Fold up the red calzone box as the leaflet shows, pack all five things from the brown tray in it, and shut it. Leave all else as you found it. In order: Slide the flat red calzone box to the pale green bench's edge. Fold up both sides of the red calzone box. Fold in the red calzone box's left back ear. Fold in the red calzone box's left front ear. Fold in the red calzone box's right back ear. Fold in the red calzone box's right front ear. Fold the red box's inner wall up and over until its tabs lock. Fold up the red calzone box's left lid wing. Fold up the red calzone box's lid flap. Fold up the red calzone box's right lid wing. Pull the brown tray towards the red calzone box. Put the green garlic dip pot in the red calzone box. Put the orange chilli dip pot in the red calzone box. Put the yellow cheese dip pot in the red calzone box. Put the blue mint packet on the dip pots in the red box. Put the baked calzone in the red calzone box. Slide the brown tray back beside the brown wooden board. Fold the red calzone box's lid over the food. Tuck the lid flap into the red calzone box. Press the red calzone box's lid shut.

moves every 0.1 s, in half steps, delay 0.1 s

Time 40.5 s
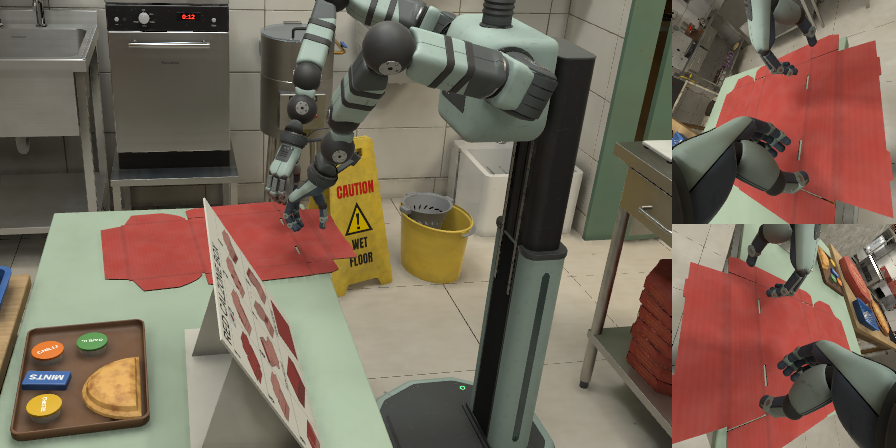C526 R482686668511598517448520417040t512513604i517566605m504566605r490566602e502578723 L494686629519598492591479463040t513487604i518435605m504434606r490433602e526577585

R498556508 L496556509
R498540504500502500500 L495538507
R501524502 L500524504
R505516501 L504516502
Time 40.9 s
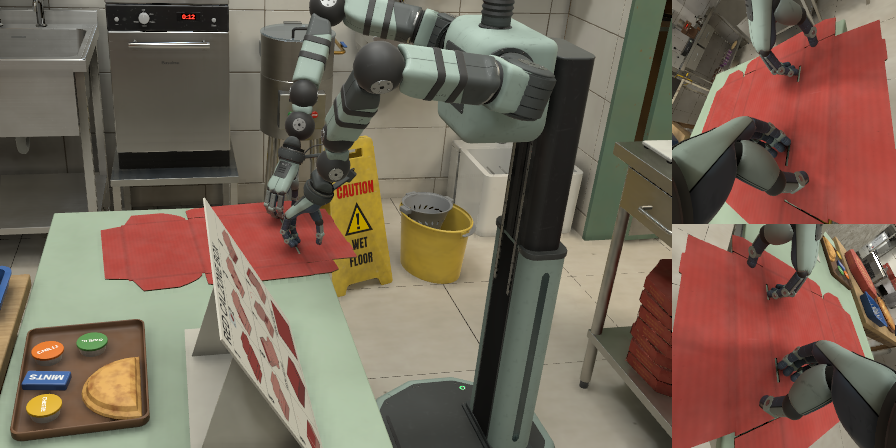C526 R481696669511598518448521417040t512513604i517566605m504566605r490566602e501585722 L493696631520598492591479463040t513487604i518435605m504434606r490433602e524585587

L503506501
R504506502
hold
Ri501501501
hold
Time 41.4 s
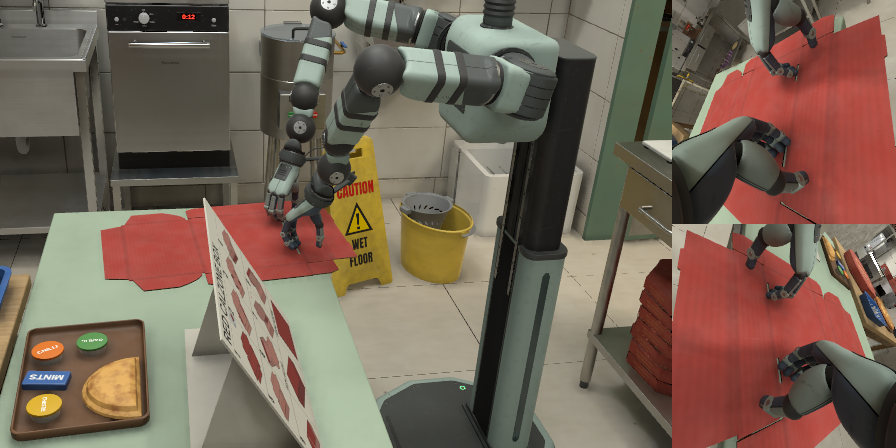C526 R481697669511598517447520417039t512513604i517564605m504565605r490566602e500587721 L493697631519598492591480463039t513487604i518435605m503435605r490433602e524587588

R509506504i501502501 L507504500m500499499
R516508507 L510506501i500499500
R519508509 L515506503i500498501m500499500
R524508509i501502500 L519506505
R526508517i502501500 L522506510499502498500
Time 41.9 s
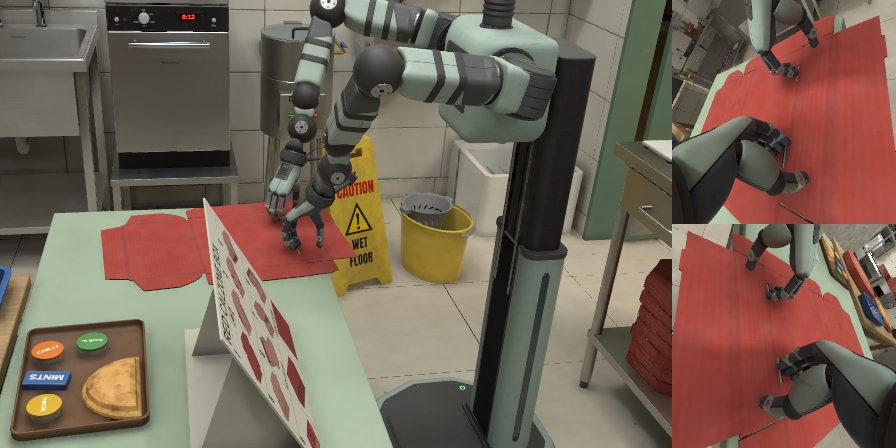C526 R482696669510598516447519417040t512513604i517566605m504566605r490566602e500586722 L493697631518598492591480463040t513487604i517435605m503434605r490433602e524587588

R527508526503502498500 L523508516m500501500
R528508537 L521508525500504496500
R532510546502504496500e506508538 L524508532500506496500
R535510556502504496500i500496500e509504543 L527506542498506497500
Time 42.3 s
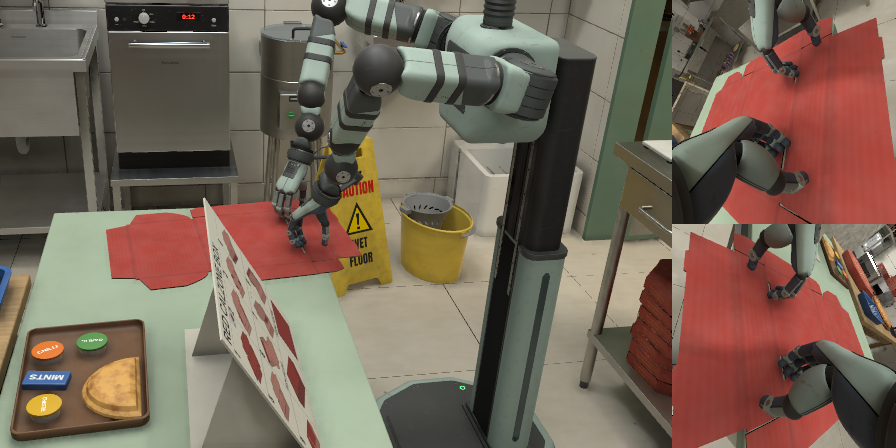C526 R486696673510598516446519418042t512513604i518570605m504566605r490566602e501586726 L496697634518598493591481462039t513487604i517436605m503434605r490433602e523587589

R538510561503506498500i500495500e511502542 L530506547499506498500i501495500
R541510562505506497500i500493500e512502540 L532506555499508498500
R540510560505506497500i499493500e515502545 L534506559499508498500i501494500
R540510560505504497500 L534506559499508498500i501493501
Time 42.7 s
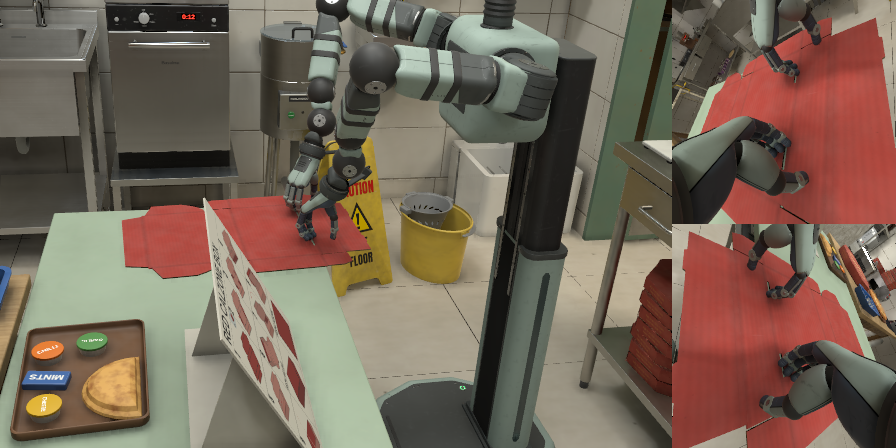C526 R493696683511598515442518420041t512513604i519569605m504566605r490566602e504585736 L501697644518598492589481458038t513487604i517437605m503435605r490433602e521588596

R540510560503504498500i499495500 L533506557499508498500i502493501m500499501
R535510551503504498500i499496501 L529506546498506497500i501493501
R525500539i500499500 L521498532499504498500i501495500
R511466526498498501500i500502500 L510466506504506502500
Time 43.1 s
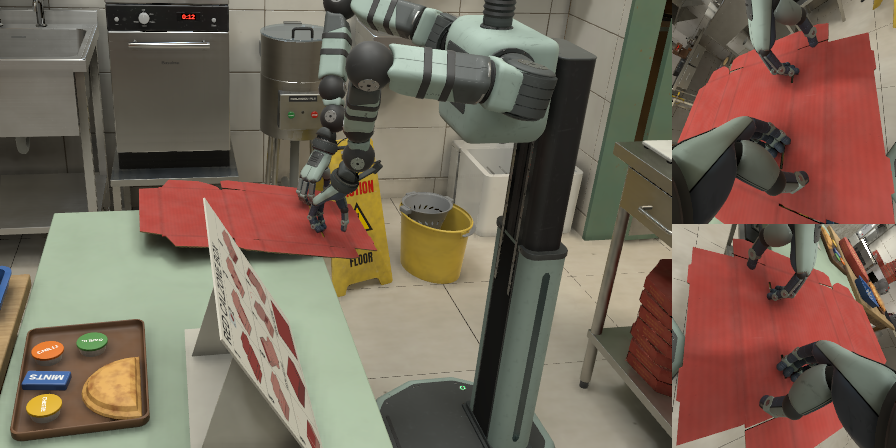C526 R500697695512598515440519423038t512513604i518563605m504565605r490566602e508586746 L507698656518598490586480454041t513487604i519432606m503434605r490433602e520589606

R498438517490494503500i500503500 L504438484510510508500e509456453
R492450518483486507500i500503500 L503450466515514514500i499503500
R490480527476480510500 L503478454520520518500i499504500
R484496532472478512500 L499496452521522520500i499504500
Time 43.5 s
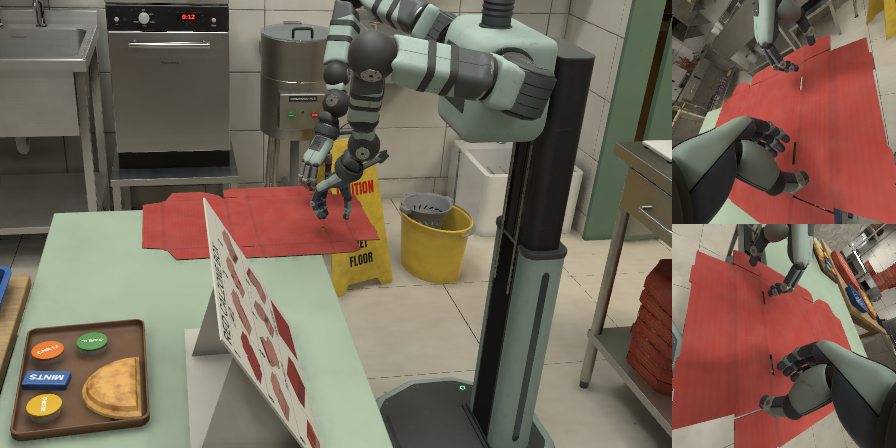C526 R500689700509599509443513419039t512513604i518565605m504566605r490566602e516580757 L508689654512599495584487447042t513487604i519430605m503434606r490433602e522583598

R481498534472478512500 L497498451522522522500
R480498533475478512500 L498500450522522522500
R481498532473478513500 L497498448522522522500
R484498532472480512500 L498496450523522524500
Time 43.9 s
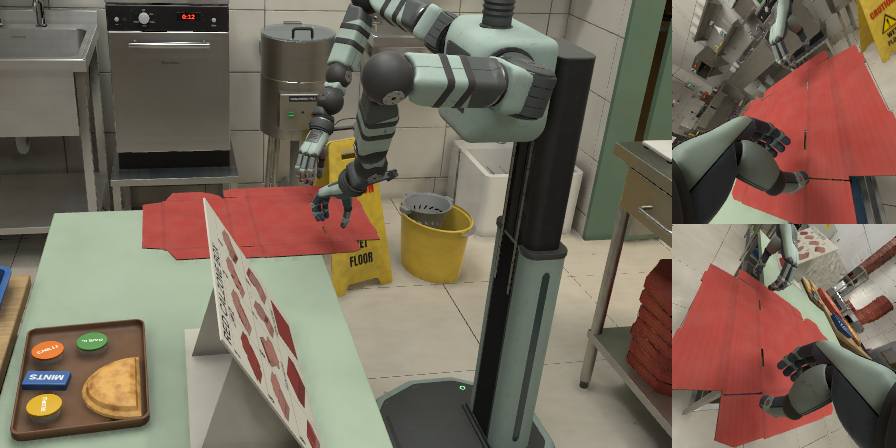C526 R495688707499599487459488410040t512513604i518566605m504566605r490566602e528588771 L507689642495599511573511433040t513487604i518434605m503434606r490433602e530590571

R484498535472480512500 L497496451523522524500
R481498534472478512500 L496498449523522524500
R481500532472478512500 L494500450522520522500
R486500524478482510500 L496500458518518519500
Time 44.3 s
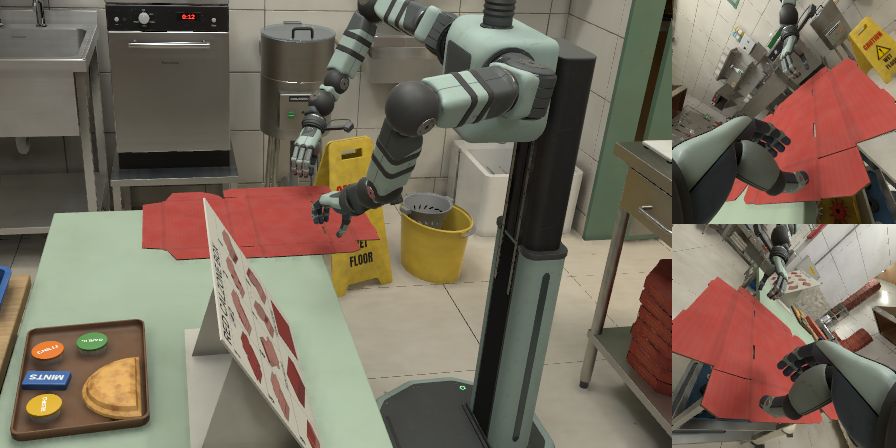C526 R491688713494595469473468409040t512513604i518566605m504566605r490566602e530593773 L506688633483595526560531426040t513487604i518434605m503434606r490433602e538596560

R491498519483486507500 L500500468514514515500
R494498513489490504500 L501500478511510510500
R497498511491494505500 L502498483506506506500
hold
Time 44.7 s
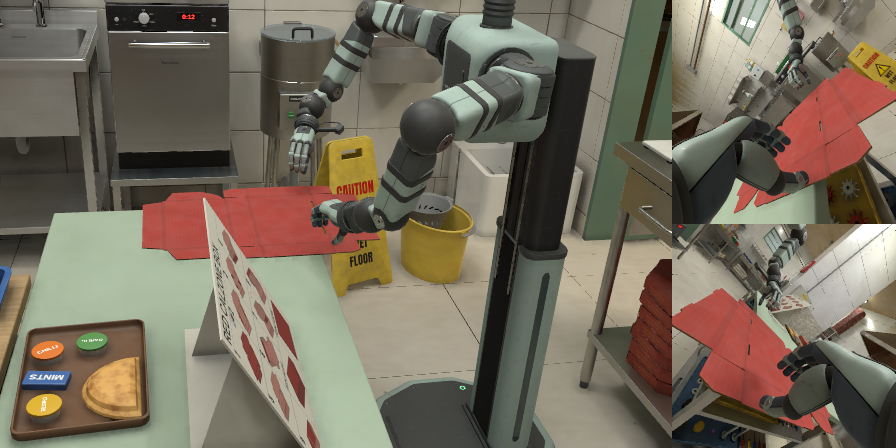C526 R488688717493589456485455412040t512513604i518566605m504566605r490566602e529599773 L505688627476589539548545425040t513487604i518434605m503434606r490433602e543601554

L501500497501500502500
L502500499
hold
hold
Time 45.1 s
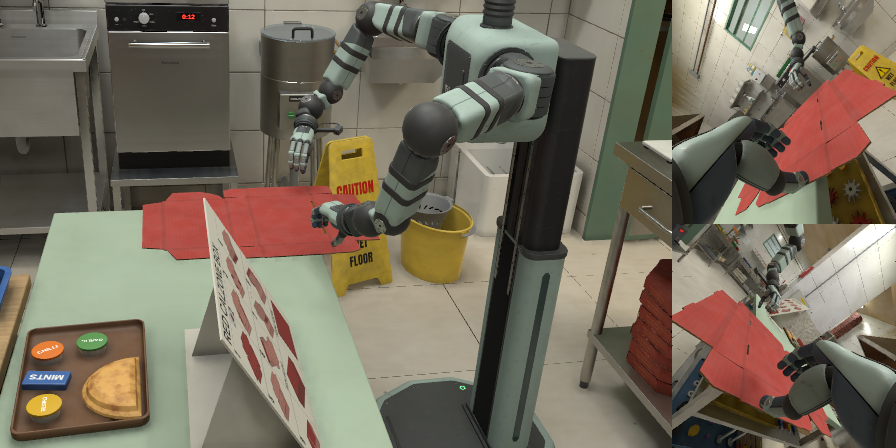C526 R487688718492588454487453413040t512513604i518566605m504566605r490566602e530601773 L505688625475588540546547425040t513487604i518434605m503434606r490433602e544601554

hold
R503498498
R502496496
hold
hold
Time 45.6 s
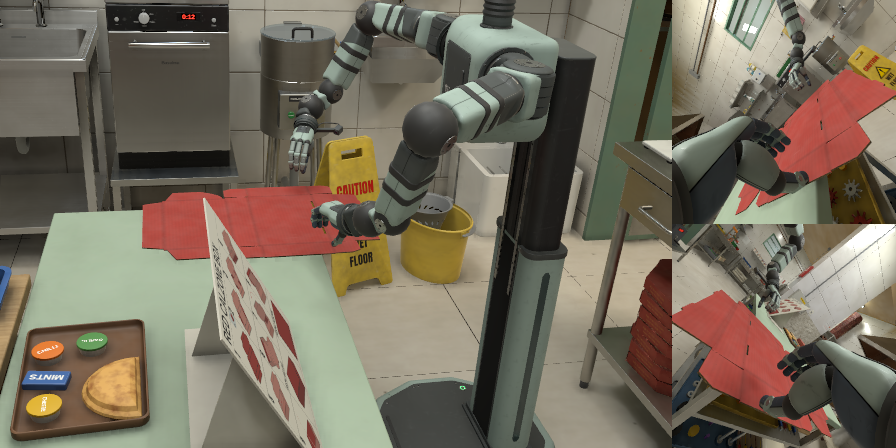C526 R487687717493588454487453413040t512513604i518566605m504566605r490566602e529600773 L505688625475588540546547425040t513487604i518434605m503434606r490433602e544601554

hold
R503498498
R504498495 L502498496 B500498500
R504498491 L502498492 B500496500
R503498489 L503500489 B499494500
R504500486 L503500485 B499492500
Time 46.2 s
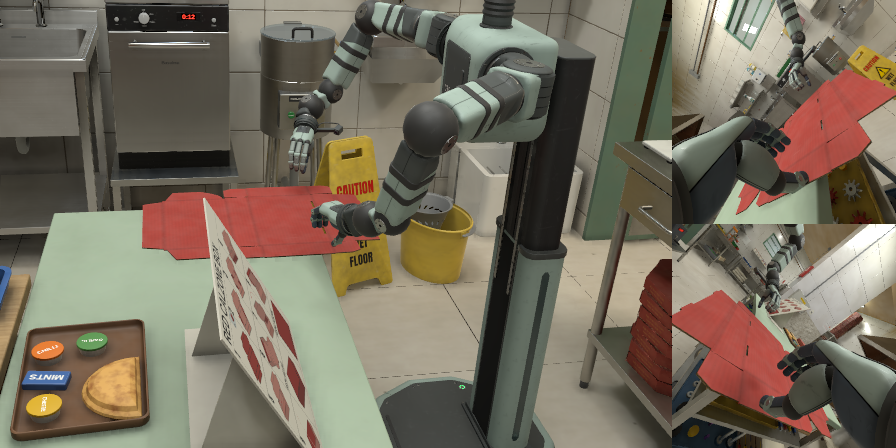C526 R487687717493588454487453413040t512513604i518566605m504566605r490566602e529600774 L505688625475588540546547425040t513487604i518434605m503434606r490433602e544601555

R503500482 L503498482 B499491500
R504498479 L504498479 B499489500
R505498474 L504500475 B499488501
R505498474 L504500472 B499486501
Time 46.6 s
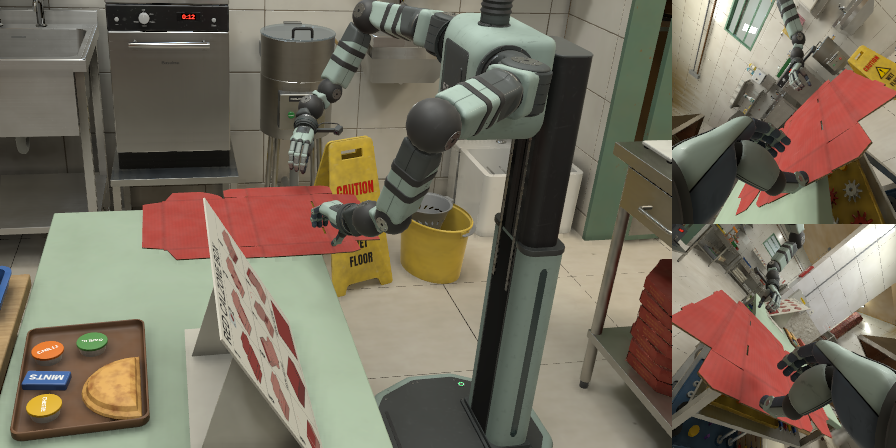C526 R487687717493588454487453413040t512513604i518566605m504566605r490566602e527600776 L505688625475588540546547425040t513487604i518434605m503434606r490433602e546600556

R504498472 L503498473 B498485500
R505498469 L504498472 B498485500
R506498471 L506498471 B498485501
R507498468 L504500467 B499484501
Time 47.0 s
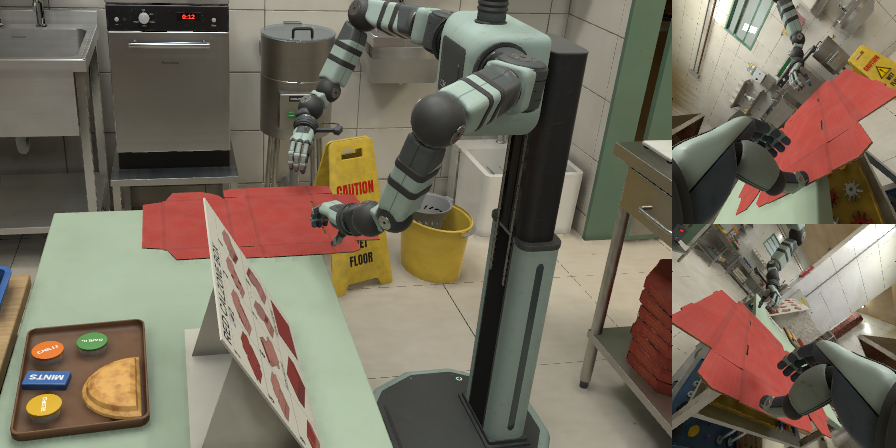C526 R487688717493588454487453413040t512513604i518566605m504566605r490566602e524600781 L505688625475588540546547425040t513487604i518434605m503434606r490433602e549599561

R506498466e493504495 L503500466502502499500 B499483500
R504500467 L504500467 B498484500
R504500472 L503498470 B498484501
R508496470 L504498472 B498485501
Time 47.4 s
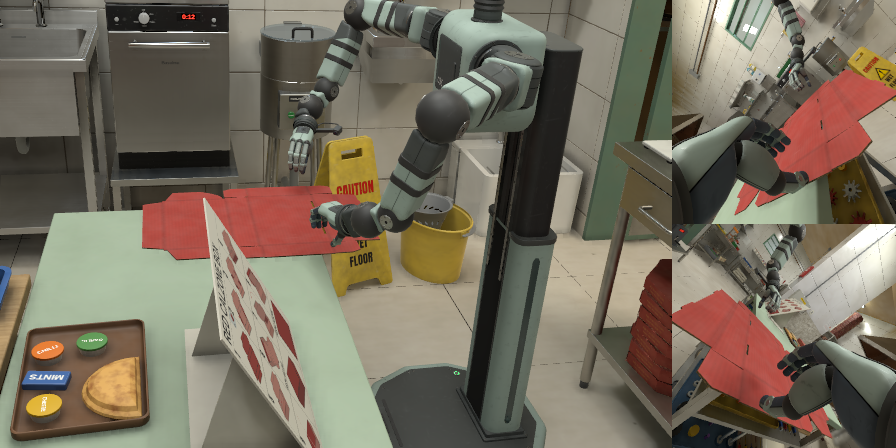C526 R487688717493588454487453413040t512513604i518566605m504566605r490566602e522600786 L505688625476588540546547425040t513487604i518434605m503434606r490433602e550599565

R507498473 L504500472 B499486500
R505500474 L505500474 B499487500
R504498475 L505500476 B499488501
R503498477 L504500479 B499489501
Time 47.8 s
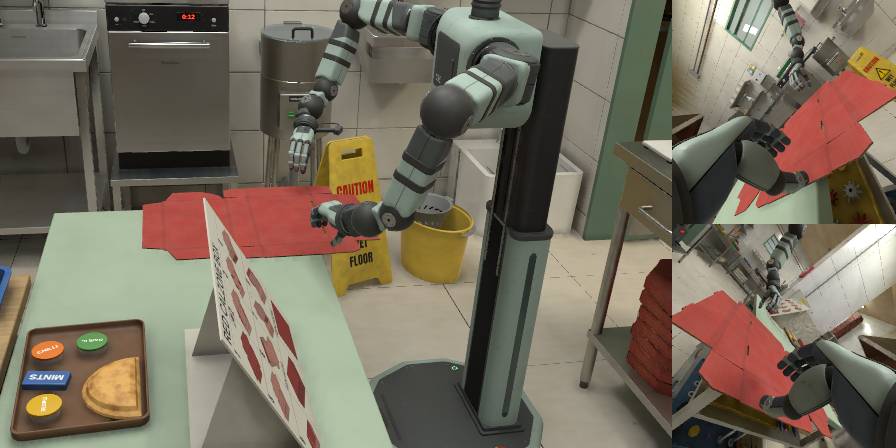C526 R487688717493588454487453413040t512513604i518566605m504566605r490566602e519600790 L505688625476588540546547425040t513487604i518434605m503434606r490433602e552598569

R503498482 L503498482 B499491500
R504498486 L503498485 B499492500
R504498491 L503498489 B499494500
R505498493 L503500494
